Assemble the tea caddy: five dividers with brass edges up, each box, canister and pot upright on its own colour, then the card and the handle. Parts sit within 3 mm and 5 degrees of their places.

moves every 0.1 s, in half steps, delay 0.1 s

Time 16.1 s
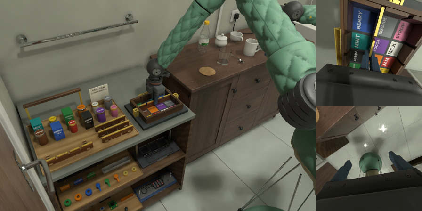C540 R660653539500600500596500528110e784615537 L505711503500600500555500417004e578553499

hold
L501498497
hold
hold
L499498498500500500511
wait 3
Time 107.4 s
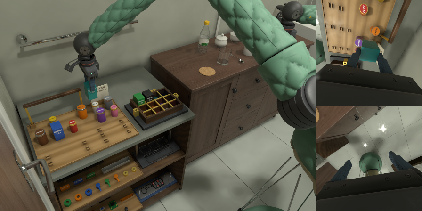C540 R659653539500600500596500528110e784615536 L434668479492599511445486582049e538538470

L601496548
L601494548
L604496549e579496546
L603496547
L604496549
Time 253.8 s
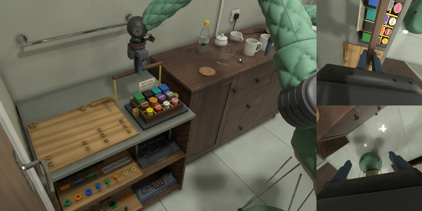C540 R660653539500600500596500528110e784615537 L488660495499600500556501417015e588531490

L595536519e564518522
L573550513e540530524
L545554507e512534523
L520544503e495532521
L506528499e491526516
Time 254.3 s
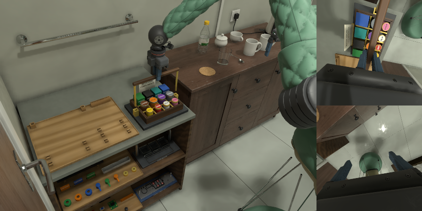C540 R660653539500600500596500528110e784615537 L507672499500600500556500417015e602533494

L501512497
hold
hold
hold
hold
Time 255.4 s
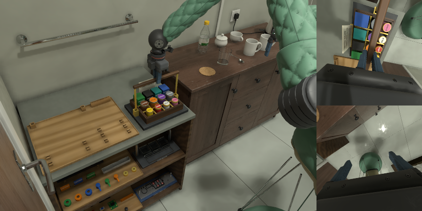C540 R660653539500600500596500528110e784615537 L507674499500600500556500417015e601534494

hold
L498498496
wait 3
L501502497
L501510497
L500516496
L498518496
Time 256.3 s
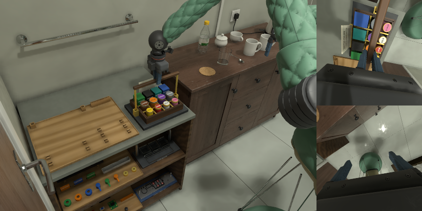C540 R660653539500600500596500528110e784615536 L507676499500600500556500417015e600535495

L499522498
L499524498500500500500
L501524497
L498522496
L499516498
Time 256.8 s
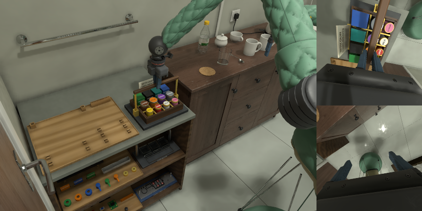C540 R660653539500600500596500528110e784615536 L507682499500600500556500417015e598538496

L499510498
L499504498
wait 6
L501496497
hold
hold
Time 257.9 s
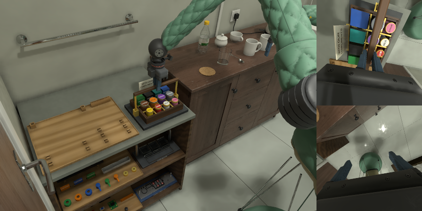C540 R660653539500600500596500528110e784615536 L507685499500600500556500417015e596540497

hold
L499498498500500500511
hold
hold
hold
hold
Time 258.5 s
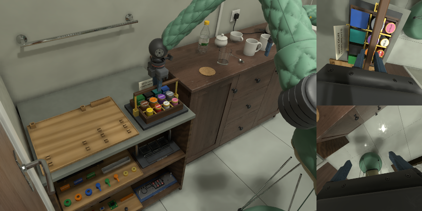C540 R660653539500600500596500528110e784615536 L507685499500600500556500417026e597540497

hold
hold
L500488496
L500474496500500500540e506498499
L499450498500500500540
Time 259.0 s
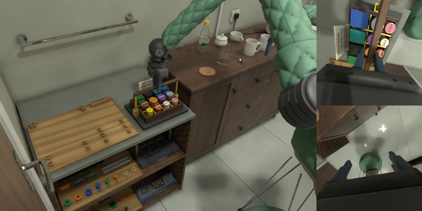C540 R660653539500600500596500528110e784615536 L507684499500600500556500417026e597540497

L500432496500500500540
L508418485500500500540
L516416471500500500540
L527424458500500500534
L533432448e539460475
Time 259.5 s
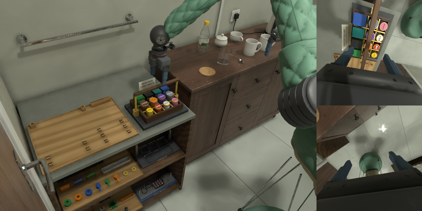C540 R660653539500600500596500528110e784615537 L509667496499600500556500417097e605530492

L533446448e533466477
L526458456
L518474470
L509484484
L504492491
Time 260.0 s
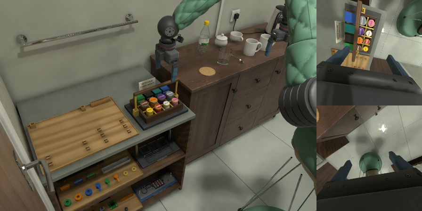C540 R660653539500600500596500528110e784615537 L516654485499600500556500417110e614519485

hold
hold
L498498496
hold
hold
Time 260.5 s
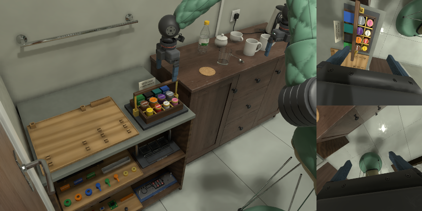C540 R660653539500600500596500528110e784615537 L517653484499600499556500417110e615519484

hold
hold
hold
hold
hold
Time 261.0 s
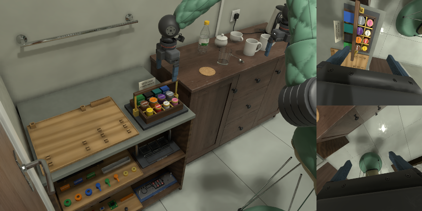C540 R660653539500600500596500528110e784615537 L517653484499600499556500417110e615519484

hold
hold
hold
hold
hold
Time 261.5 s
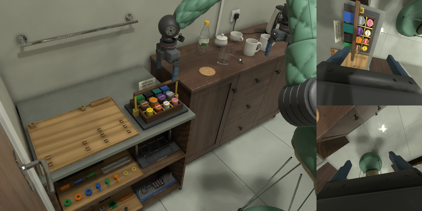C540 R660653539500600500596500528110e784615537 L517653484499600499556500417110e615519484

hold
hold
hold
hold
hold
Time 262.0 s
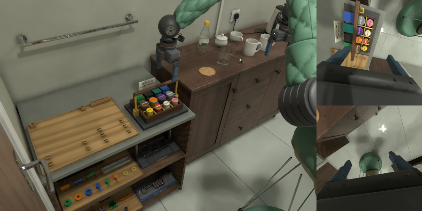C540 R660653539500600500596500528110e784615537 L517653484499600499556500417110e615519484

done
